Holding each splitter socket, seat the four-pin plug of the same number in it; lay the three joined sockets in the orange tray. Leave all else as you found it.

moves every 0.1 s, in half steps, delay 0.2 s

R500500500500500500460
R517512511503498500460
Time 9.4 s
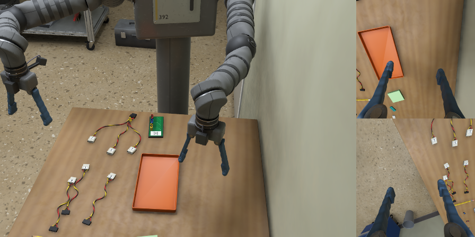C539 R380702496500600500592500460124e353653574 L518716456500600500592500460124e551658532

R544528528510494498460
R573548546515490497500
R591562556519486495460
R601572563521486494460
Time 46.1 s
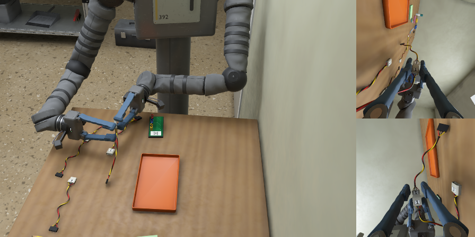C539 R446720499596499473501600499031e397719599 L448720510463504407500400496023e553704559

R494500501
R484500497
R467500494
R451500491
R448494489499502507500 L501510498499500494500
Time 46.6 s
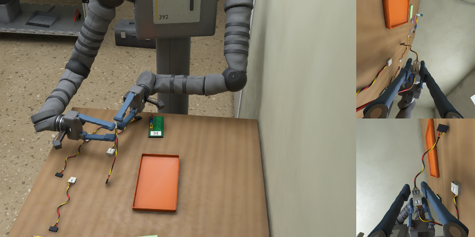C539 R445720499596499473501600499031e396719599 L448720510463504407500400496023e553704559

R460486489502506520500 L507526495498500480500
R484484487504510539500 L513538493499500460500
R509494489505516561500 L518536491498500439500e499480479
R522502489505520576500 L518530491499502425500e495470471
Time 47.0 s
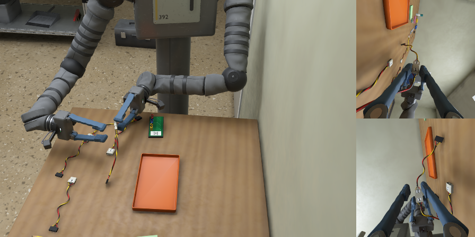C539 R437719497596505472494600500031e390715598 L448723510463506407494400496023e554704558

R528510491506520582500 L516524490497504418500e489464466
R529512493506518585500e453464482 L516524490499506415500e488462467
R529516495506516585500e455458454 L515522491499510415500e486460466
R529518495509516584500e460452422 L515522494502514417500e486456466
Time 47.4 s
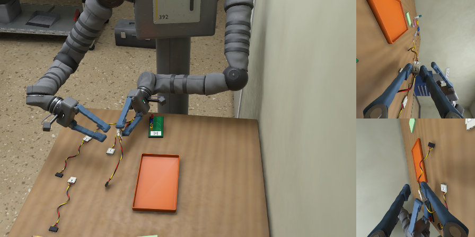C539 R440719496581546463452588506031e382710599 L451728508468520407452413498023e553698553

R529522495511514586500e472448388 L516522493502516417500e485452465
R529526495513514585500e499452358 L518524491505520417500
R531530497516512585500e534460340 L516524490507522418500
R531538497516512579500e566472345 L516528493507526421500
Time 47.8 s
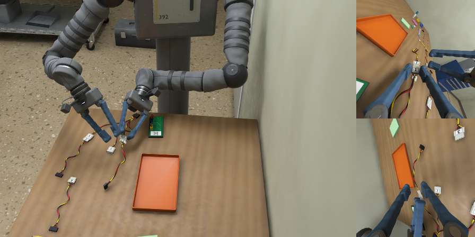C539 R446723495544581462416552515031e378702582 L454732507474535410415447504023e550690547

R535552495515508571500e587488367 L518536491508526427500
R532558495511506553500e581502412 L516542493507522444500
R524556499506502531500e558514460 L511542493506512467500
R513542500e529516493 L507532498
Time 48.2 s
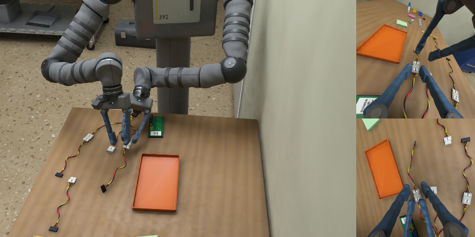C539 R452731494501595468403509524031e390699559 L457737505481549415402490516023e547681541

Re511512506 L504520498
hold
L500502500
hold
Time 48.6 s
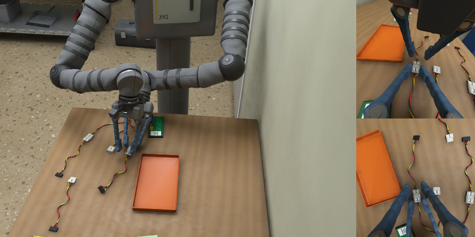C539 R455737494492595470403499525031e394701558 L458742505483553417402499520023e546681541

hold
hold
hold
hold
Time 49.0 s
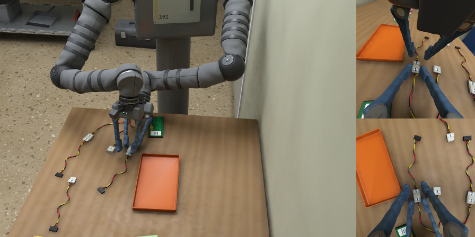C539 R455737494492595470403499524031e394701558 L458742505483553417402499520023e546681541

R502516501
R503532500
R503538500
R501532498
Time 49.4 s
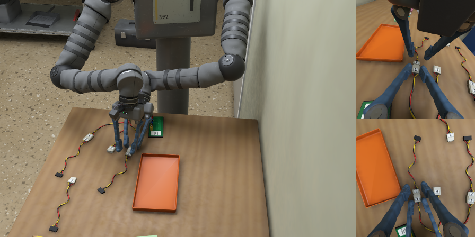C539 R455739494492595470403499524031e394702559 L458742505483553417402499520023e546681541

R500524500
R500516500
hold
R500504500
